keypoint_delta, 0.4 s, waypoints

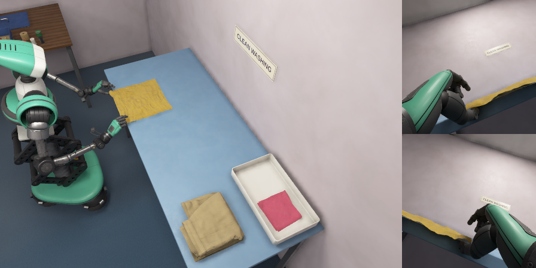R -461 1496 1333, 60 35 72, 34 -93 16, 27, tips 15 18 124, 15 76 125, 6 43 74, -10 40 66, -22 39 59. L -597 1497 1621, 94 34 0, -34 93 -16, 28, tips 15 -17 124, 15 -76 125, 6 -44 74, -10 -40 66, -22 -39 60. Base. Camera 2320, 2 77 63, 100 -2 0

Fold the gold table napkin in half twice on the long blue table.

R497504499506487502495515497t501513498i501485497m500500499r500500499l500500499 L497505498510474505492525496t502468492i503531492m500500495r500500495l501500496 B500500500
